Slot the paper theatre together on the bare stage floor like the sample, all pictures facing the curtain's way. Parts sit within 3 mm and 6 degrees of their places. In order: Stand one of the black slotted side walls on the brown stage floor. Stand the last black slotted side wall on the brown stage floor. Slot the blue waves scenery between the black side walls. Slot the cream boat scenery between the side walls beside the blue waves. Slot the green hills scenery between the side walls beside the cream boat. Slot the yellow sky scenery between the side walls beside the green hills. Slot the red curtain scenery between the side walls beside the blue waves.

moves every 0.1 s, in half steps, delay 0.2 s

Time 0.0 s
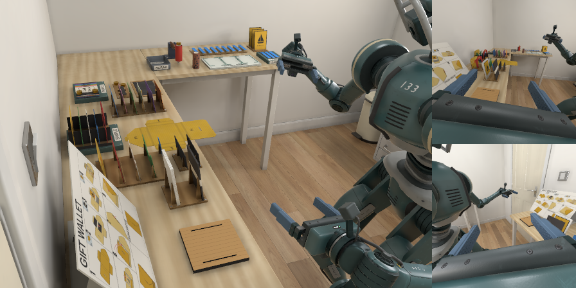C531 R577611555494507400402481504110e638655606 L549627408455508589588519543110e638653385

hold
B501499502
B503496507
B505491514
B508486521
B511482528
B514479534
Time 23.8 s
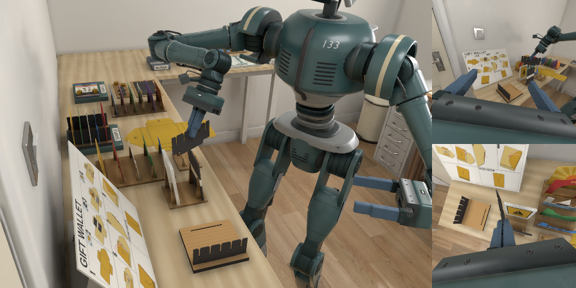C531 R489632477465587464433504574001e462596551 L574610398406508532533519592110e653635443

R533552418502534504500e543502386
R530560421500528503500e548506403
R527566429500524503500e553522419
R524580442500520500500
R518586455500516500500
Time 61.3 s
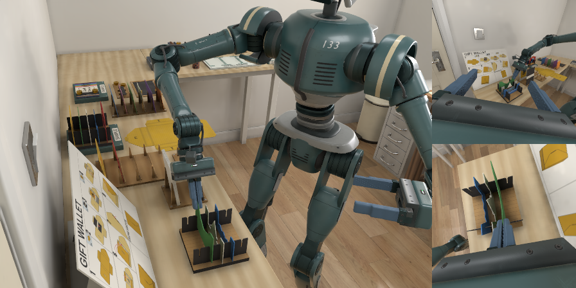C531 R495667445516585450405500469001e466600541 L574610398406508532533519592110e653635443

hold
hold
hold
R500500500502500501512
hold
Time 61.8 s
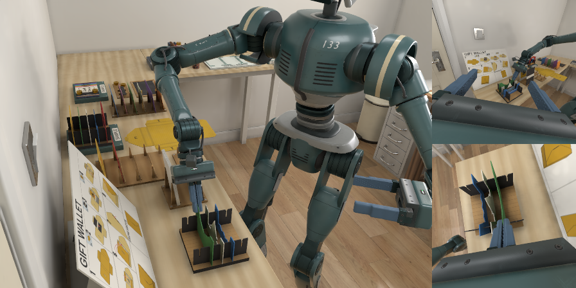C531 R495668445516585450405500469002e466600541 L574610398406508532533519592110e653635443

hold
hold
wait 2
R500482500
R496464502e492476507
R479446506498500499500e486466520
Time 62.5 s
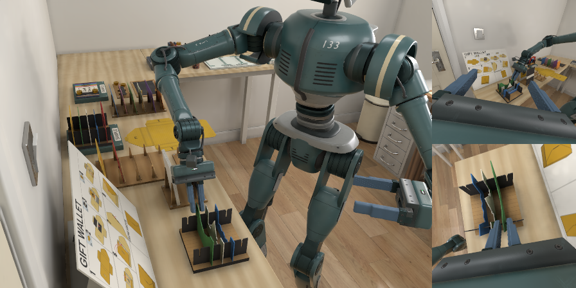C531 R495667445515586451405499469013e466599541 L574610398406508532533519592110e653635443

R459442516500500497500
R433450526500500497500
R415466534501500496506
R403476540499500494500
R404482543499498494500
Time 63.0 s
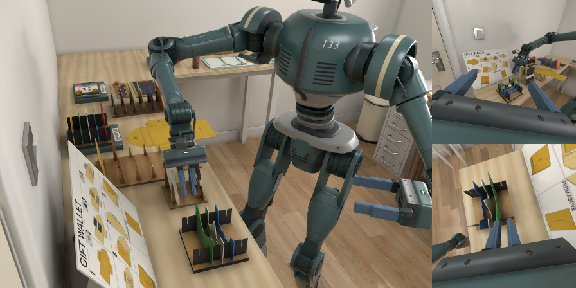C531 R485656449516585450405501470013e462593550 L574610398406508532533519592110e653635443

R404486546499498494500
R405486547
R407488551500500497500
R411490556501498496500
R412490560499498494500
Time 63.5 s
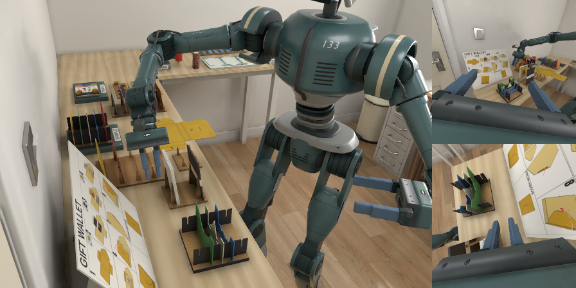C531 R457650462521584450405505469019e461592563 L574610398406508532533519592110e653635443

R413492563499498494500
R416494566
R419496568501500496500
R422496571499500494500e502496517
R424498575e500494513
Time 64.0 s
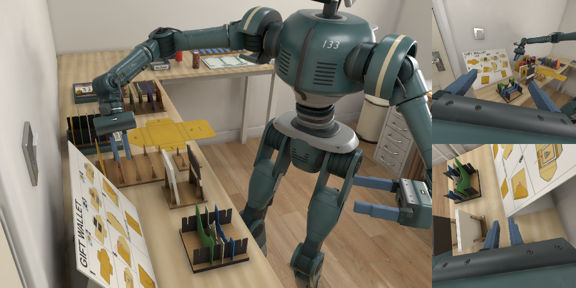C531 R435648480526583450406510468019e461593570 L574610398406508532533519592110e653635443

R427500577500498497500
R430506577501498496500
R439514572501500496500
R448522561500500497500
R469528542
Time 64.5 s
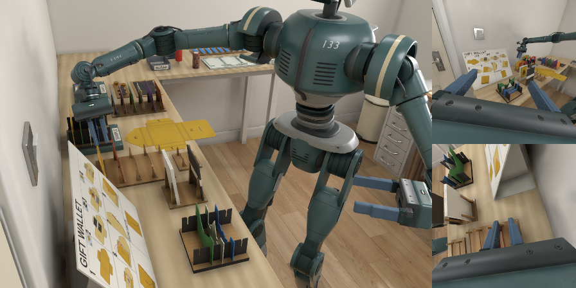C531 R416649500530581450407514467019e461593570 L574610398406508532533519592110e653635443

R485530521501500498500
R497518507
R499508502
hold
hold
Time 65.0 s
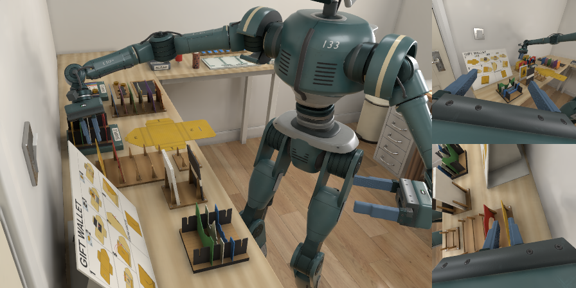C531 R412655506531581450407515466019e461596566 L574610398406508532533519592110e653635443

R500500500
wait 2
R502512501499500502500
R506524502497502500500
R507532503
R505532504
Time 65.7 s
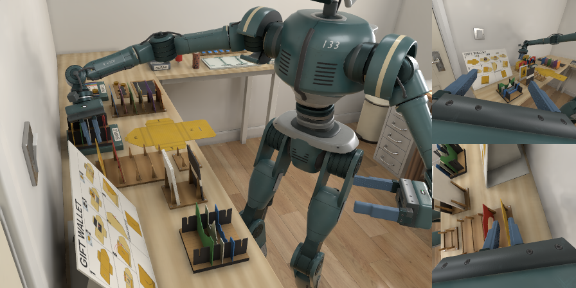C531 R413658506530581449407514467019e461597567 L574610398406508532533519592110e653635443

R503530503
R504528501
R503516500
hold
hold
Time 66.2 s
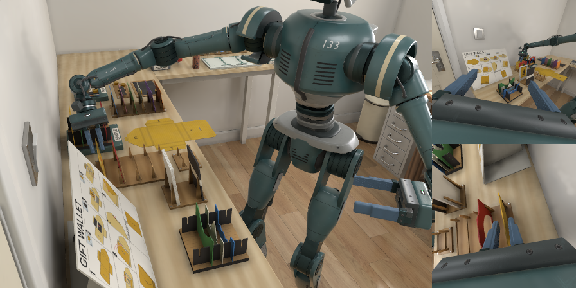C531 R414664506530581449407514467019e462600567 L574610398406508532533519592110e653635443

R500500500500500500481
hold
hold
hold
hold
hold
